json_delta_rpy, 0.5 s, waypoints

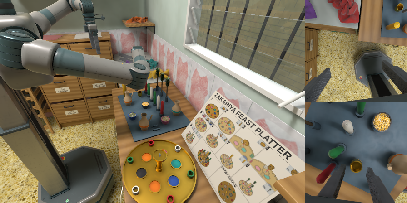R 615 -64 86, 0 0 -100, -98 -17 1, 52. L 415 197 325, 0 0 -100, 0 -100 0, 128. Base. Camera 204 -938 633, 42 70 -57, 86 -51 0

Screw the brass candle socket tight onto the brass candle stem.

{"right": {"position": {"x": -0.8, "y": -0.4, "z": -50.0}, "rotation": {"roll": 0.1, "pitch": -0.3, "yaw": 0.1}}, "left": {"position": {"x": 0.1, "y": 0.1, "z": 0.0}}, "base": {"forward": 0.2, "left": 0.1, "turn_left": 0.0}}
